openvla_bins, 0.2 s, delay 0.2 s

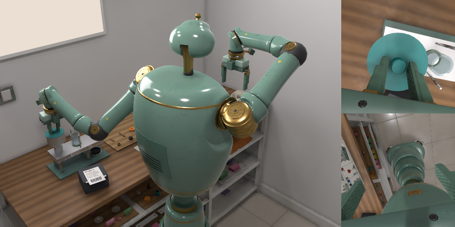R 287 -137 1545, 3 87 48, 67 34 -66, 110. L -571 83 1685, -10 79 60, 74 -35 58, 29. Base. Camera 1113, -3 -87 -48

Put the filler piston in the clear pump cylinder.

128 128 128 128 128 128 255 130 116 124 128 129 129 67 128 128 128
